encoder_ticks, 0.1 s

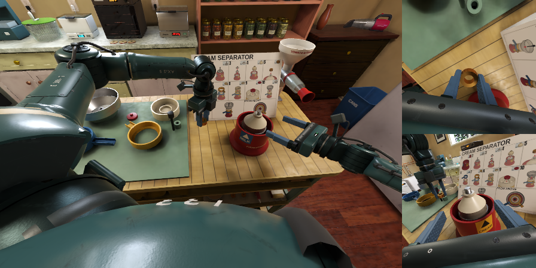R joints 74 38 -99 87 11 21 -118, 548 -2 159, 31 93 -18, 95 -31 0, 99. L joints 88 51 -97 96 -92 82 128, 483 260 113, -1 0 -100, 99 -13 -1, 32. Torso joints 441. Base. Head 31 48. Camera 97 40 527, 58 34 -74, 51 -86 0
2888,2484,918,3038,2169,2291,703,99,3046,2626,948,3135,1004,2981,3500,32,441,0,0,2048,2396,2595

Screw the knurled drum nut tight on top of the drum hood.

2878,2446,924,2997,2168,2289,702,99,3082,2546,951,3087,1038,3003,3568,0,440,0,0,2048,2395,2594
